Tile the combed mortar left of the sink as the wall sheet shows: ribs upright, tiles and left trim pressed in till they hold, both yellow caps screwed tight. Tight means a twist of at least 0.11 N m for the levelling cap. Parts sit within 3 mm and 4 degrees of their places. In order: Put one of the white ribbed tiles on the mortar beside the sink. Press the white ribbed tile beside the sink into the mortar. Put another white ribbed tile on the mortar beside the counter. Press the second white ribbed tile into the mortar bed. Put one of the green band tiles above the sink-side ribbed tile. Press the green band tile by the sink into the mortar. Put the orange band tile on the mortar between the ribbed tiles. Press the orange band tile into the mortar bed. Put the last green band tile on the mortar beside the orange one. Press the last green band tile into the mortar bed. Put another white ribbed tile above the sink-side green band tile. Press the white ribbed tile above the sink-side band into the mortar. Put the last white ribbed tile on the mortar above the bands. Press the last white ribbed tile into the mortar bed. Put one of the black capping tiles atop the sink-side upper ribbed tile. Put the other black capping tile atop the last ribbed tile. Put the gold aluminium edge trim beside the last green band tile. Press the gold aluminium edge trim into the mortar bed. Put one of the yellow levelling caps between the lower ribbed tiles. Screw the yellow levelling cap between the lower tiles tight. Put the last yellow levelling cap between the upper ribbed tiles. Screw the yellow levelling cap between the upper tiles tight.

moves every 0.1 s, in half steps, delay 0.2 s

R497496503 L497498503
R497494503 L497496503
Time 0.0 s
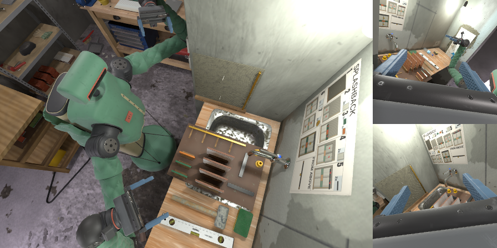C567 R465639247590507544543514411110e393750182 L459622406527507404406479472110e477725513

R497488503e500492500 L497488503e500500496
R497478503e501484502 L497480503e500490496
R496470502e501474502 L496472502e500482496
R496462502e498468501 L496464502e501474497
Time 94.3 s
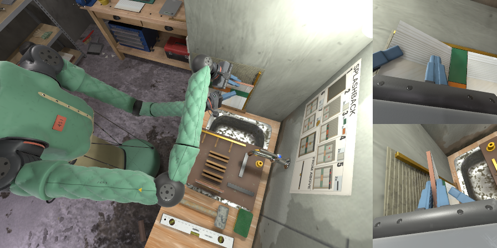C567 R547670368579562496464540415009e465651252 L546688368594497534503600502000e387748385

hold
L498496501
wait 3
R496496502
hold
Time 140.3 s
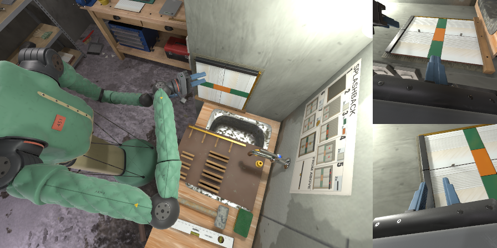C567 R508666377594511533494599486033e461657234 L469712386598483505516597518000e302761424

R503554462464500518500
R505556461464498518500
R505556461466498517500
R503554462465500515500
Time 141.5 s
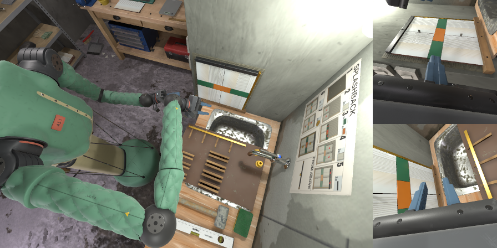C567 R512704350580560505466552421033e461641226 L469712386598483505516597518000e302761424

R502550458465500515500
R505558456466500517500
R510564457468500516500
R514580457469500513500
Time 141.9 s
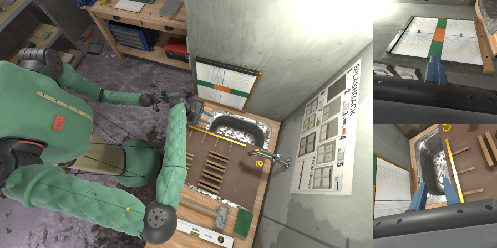C567 R513717341572568489463525411033e462638228 L469712386598483505516597518000e302761424

R522588460474500511500e506528530
R522580471483500507500
R518560481
R507532491
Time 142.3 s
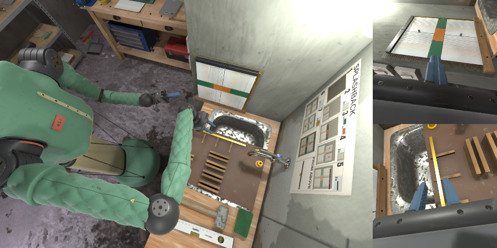C567 R518735333566571474461502408033e463642233 L469712386598483505516597518000e302761424

R501504497500500500500
hold
hold
hold
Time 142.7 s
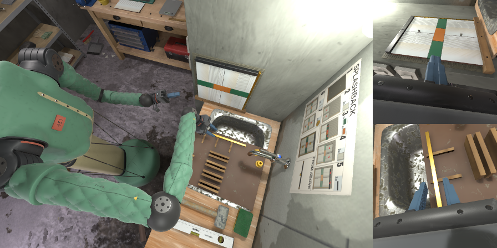C567 R520741331565571473461500408033e463646235 L469712386598483505516597518000e302761424

hold
R498498501
R499498503
hold
hold
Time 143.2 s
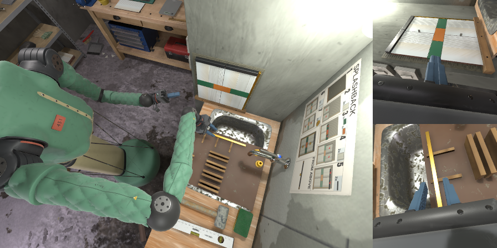C567 R520741331565571473461500408033e463646235 L469712386598483505516597518000e302761424

hold
R507522495
R516546491
R516550491
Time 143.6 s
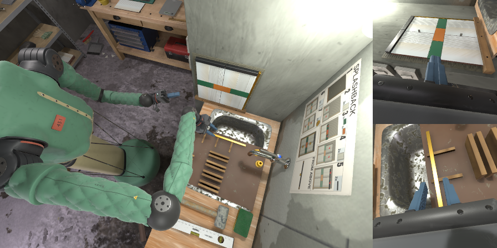C567 R520742332565571473461500408033e463646235 L469712386598483505516597518000e302761424

R514536492
R505520496
hold
R497496499
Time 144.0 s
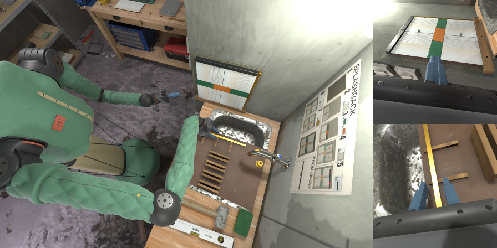C567 R524752330565571472461500408033e462652237 L469712386599483505516597518000e302761424

R498496496500500500467
hold
hold
hold
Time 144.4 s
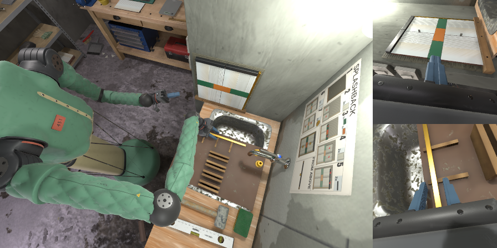C567 R524752330565571473461500408027e462653237 L469712386598483505516597518000e302761424

hold
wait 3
R493462505e503480503
R487426514e506462504
R469420535e508462514
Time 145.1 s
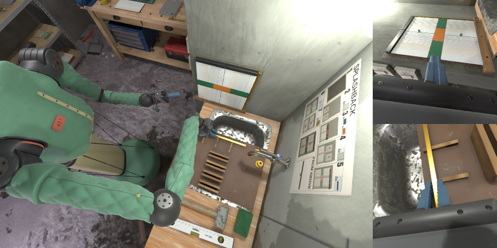C567 R524752330565571473461500408010e462653237 L469712386598483505516597518000e302761424

R452432555
R444438567500500500500
R446438571
R445438569506500504500
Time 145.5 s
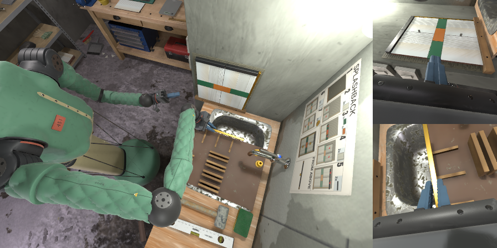C567 R518737337565571473462500408010e464645239 L469712386598483505516597518000e302761424

R446438567515500509500
R457444553523500514500e501494502
R469452539529502518500e497498484
R483464522530502520500
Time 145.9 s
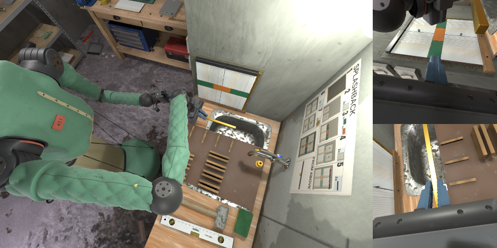C567 R506724353563574477462504408010e466641246 L469712386598483505516597518000e302761424

R490472513532500519500
R497478508532500519500
R500480504533502521500
R498482505532506519500
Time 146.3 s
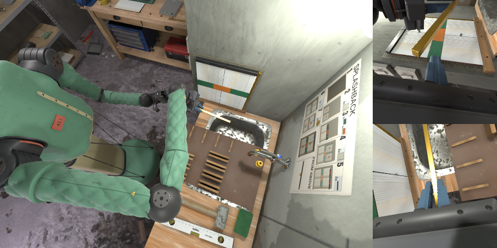C567 R501716359551585494459518410010e464641240 L469712386598483505516597518000e302761424

R497482508531508517500
R494482511529512518500
R492482512529514518500
R490486513529516518500
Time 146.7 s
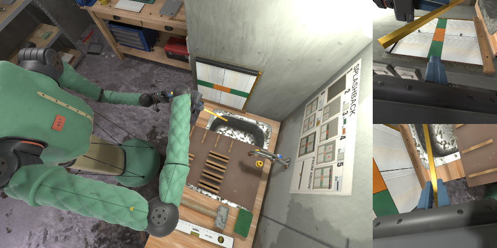C567 R501713361538591513452532418010e462647230 L469712386598483505516597518000e302761424

R489484515527520517500
R489484515525522518500
R488484518524522516500
R486488517524522516500e492526492
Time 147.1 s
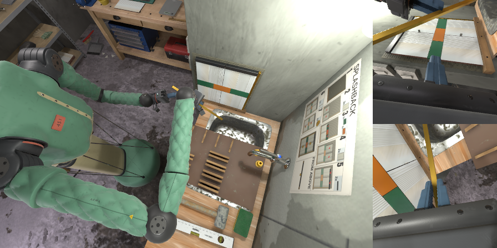C567 R500709364528592528437540433010e459653225 L469712386598483505516597518000e302761424

R484486520524524516500e494524496
R486486519522524517500e494530501
R485486522520526517500
R485486522520526516500
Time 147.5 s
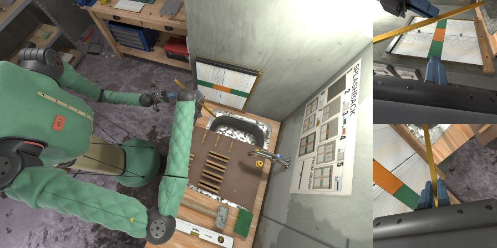C567 R497707368523589540422542453010e457659223 L469712386598483505516597518000e302761424

R483488522520526516500
R484488520520526516500
R483490520518528516500
R485488522518528516500
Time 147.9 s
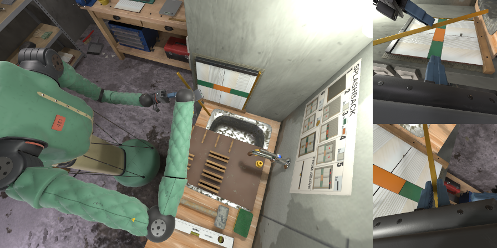C567 R495704373521585549410536476010e456665223 L469712386598483505516597518000e302761424

R486488523518528516500
R487488525520528516500
R487492525520528516500
R490492528520528516500
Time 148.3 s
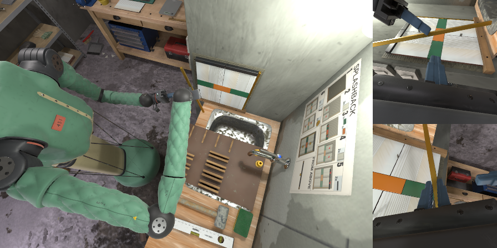C567 R492703378521580556403526500010e454671225 L469712386598483505516597518000e302761424

R491494534518526516500
R495496544518528516500
R502502549517526514500
R508510555513518510500e500530552
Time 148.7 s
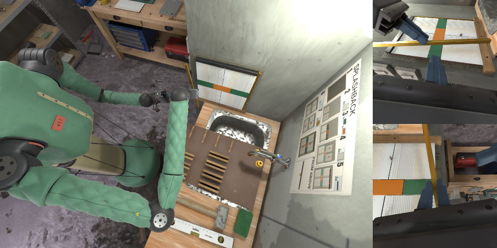C567 R490702384524575562403511523010e453680229 L469712386598483505516597518000e302761424

R516514552507510506500
R509506531503504501500
R501500508502502499500
hold
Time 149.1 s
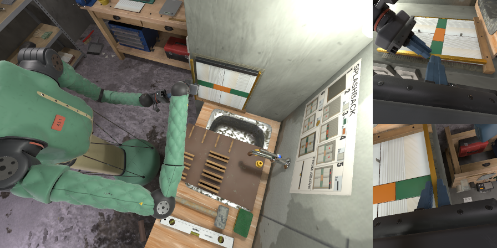C567 R492704396526571565407500537010e453686239 L469712386598483505516597518000e302761424

hold
hold
hold
R502500506 L527498508495494498500e537512474
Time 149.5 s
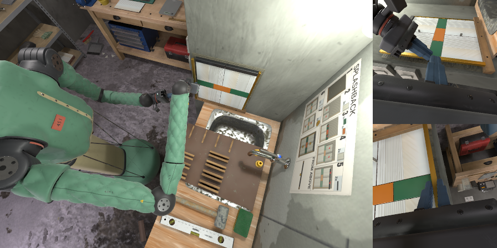C567 R492704397527571565408500538010e453687240 L469712386598483505516597518000e302761424

R505502511 L558500514488490497500e563522443
R507504512 L576500515483488496500e576524424
R507502510 L580500520484486498500e581518420
R502498504 L572498526487486499500e575510435
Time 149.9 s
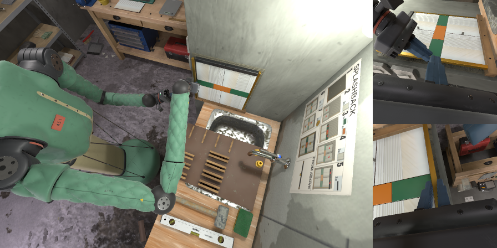C567 R493705399527571565408500538010e453687241 L476712388598482509516598514000e308763418

L556498530488490498500e565506459
L535498531493494499500e545502489
R496498502500500500500 L519496529e533498510
L506496519e518496512
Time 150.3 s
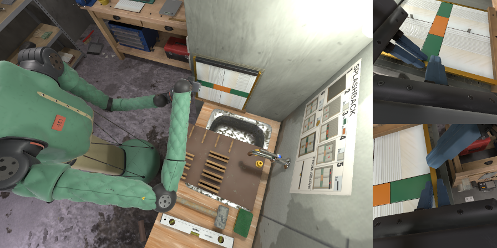C567 R494706400527571565407500538010e453687243 L492712394596482520517598505000e322766404

Le513498505
R497498499
hold
hold
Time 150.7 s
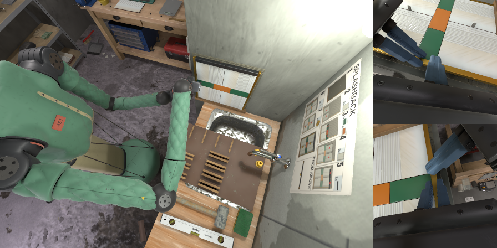C567 R494706401527571565408500538010e453687243 L495712398596482521517598504000e325766406

hold
hold
L498496494
hold
hold
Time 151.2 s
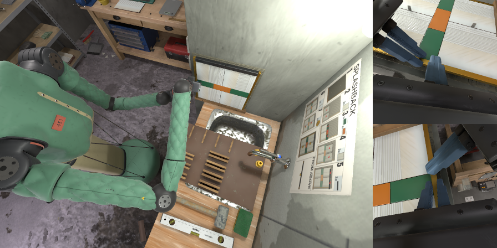C567 R494706400527571565408500538010e453687243 L495712398596482521517598504000e325766406

hold
R497498499500500500515
R497498499500500500507
hold
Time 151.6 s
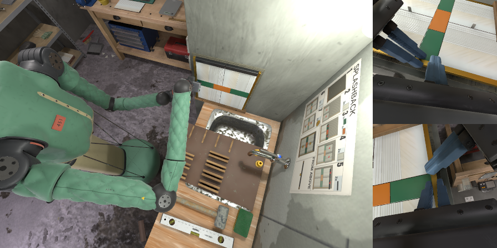C567 R494706400527571565408500538010e453687243 L495712397596482521517598504000e325766405

hold
hold
hold
hold
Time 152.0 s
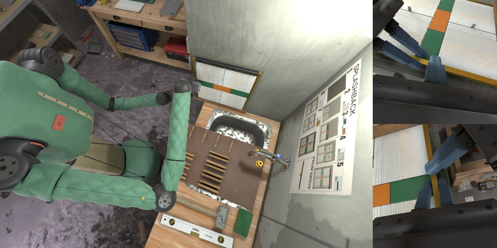C567 R494706400527571565408500538017e453687243 L495712397596482521517598504000e325766406

L500496504
L502496510
L503498512
R494490492 L502498510
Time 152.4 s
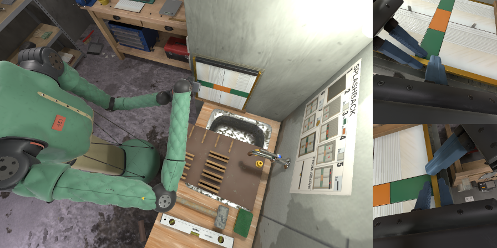C567 R494706400527571565408500538017e453687243 L495712398596482521517598504000e325766406

R484470468 L502496510
R478454449 L503496512e515498511
R477452447 Le517498508
R481462460
